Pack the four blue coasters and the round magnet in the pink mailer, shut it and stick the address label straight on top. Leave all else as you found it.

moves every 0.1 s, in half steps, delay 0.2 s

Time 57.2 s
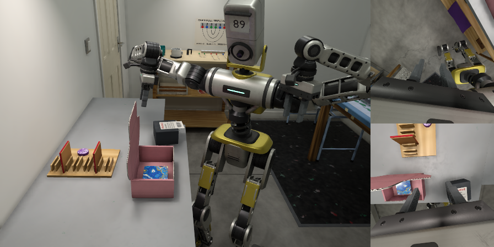C527 R461611520482598496480501598066e452580587 L592591448500600500445500583040e659561455

R377542489501498502500
R380554487500496503500
R384560485
R385564483501498504500
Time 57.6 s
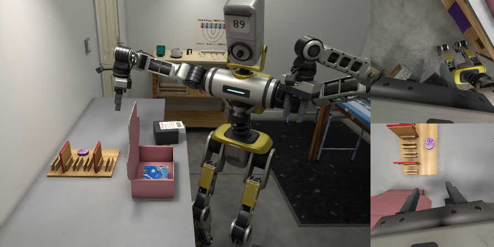C527 R434618518483598496476500597066e452586589 L592591448500600500445500583040e659561455

R385566483501496504500e490488465
R389570485
R399572488498498504500
R434586493
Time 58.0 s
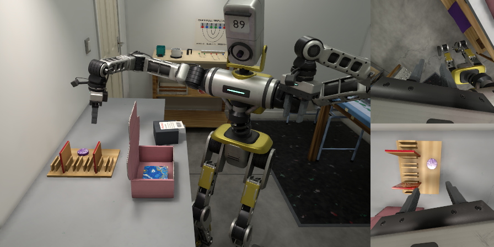C527 R410631514483598496473500596066e450585583 L591591448500600500445500583040e659561455

R466594499
R486580501
R496558501
R498532501
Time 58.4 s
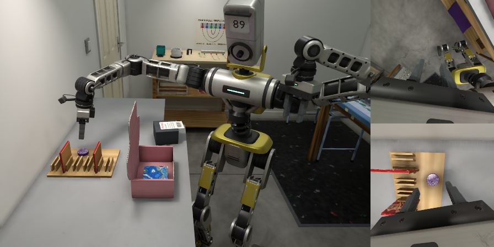C527 R398650513482598495472500596066e448587576 L591591448500600500445500583040e659561455

hold
hold
hold
R500518500
R499536498
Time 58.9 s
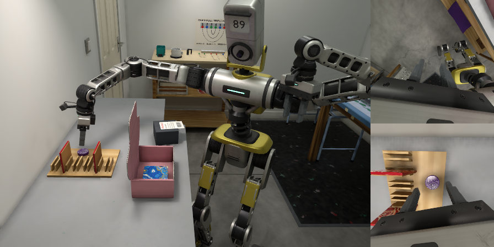C527 R398655513481598495473500596066e447589575 L592591448500600500445500583040e659561455

R499548498
R500550500
R498548501
R500540500500498500500
